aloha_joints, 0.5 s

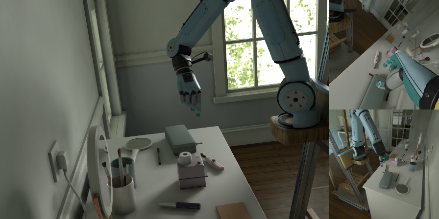R joints 24 12 -4 124 32 71 -144, 579 -142 155, 0 0 -100, -13 99 0, 32, tips 15 14 125, 15 79 126, 6 43 75, -10 40 66, -21 39 59. Torso joints 540. Camera 722 1197 627, -2 -95 -32, -99 6 -11
[0.413, 0.212, -0.074, 2.166, 0.563, 1.236, -2.505, 0.33, 0.015, 0.014, 0.125, 0.015, 0.079, 0.126, 0.006, 0.043, 0.075, -0.010, 0.040, 0.066, -0.021, 0.039, 0.059, 0.540]

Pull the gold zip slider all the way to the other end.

done
